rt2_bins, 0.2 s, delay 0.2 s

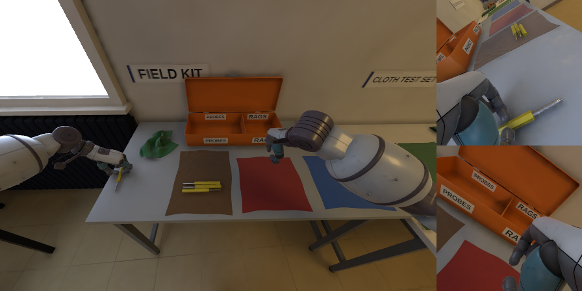R 625 -215 963, 0 0 -100, 100 2 0, 10, tips 24 36 133, 26 79 135, 9 54 92. L 633 461 822, -1 -1 -100, -23 97 0, 1, tips 24 -42 132, 27 -72 135, 9 -55 81. Base. Head 0 45. Camera 196 0 1447, 71 0 -71, 0 -100 0

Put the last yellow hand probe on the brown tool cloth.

0 128 128 128 128 128 128 234 128 128 128 128 128 128 128 128 128 128 128 134 128 128 128 255 128 128 128 128 128 128 128 128 128 128 128 128 128 128
